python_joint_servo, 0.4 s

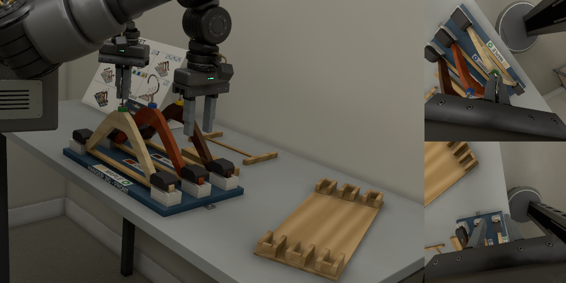R joints 124 33 -112 134 -69 18 82, 401 -219 1043, 0 0 -100, -96 -28 0, 40. L joints 122 8 -101 135 -63 18 -88, 334 70 1044, 0 0 -100, -81 59 0, 3. Torso joints 734. Base. Camera -73 -1178 1359, 45 84 -30, 89 -44 9
right.servo_j([2.160, 0.584, -1.955, 2.337, -1.205, 0.317, 1.430])
right.gripper.move(0.040)
left.servo_j([2.130, 0.148, -1.755, 2.363, -1.103, 0.317, -1.534])
left.gripper.move(0.003)
torso.move(0.734)
base.move(0.000, 0.000, 0.000)

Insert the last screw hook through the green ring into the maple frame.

right.servo_j([2.161, 0.585, -1.956, 2.336, -1.205, 0.318, 1.428])
left.servo_j([2.120, 0.148, -1.742, 2.360, -1.122, 0.321, -2.426])
left.gripper.move(0.000)
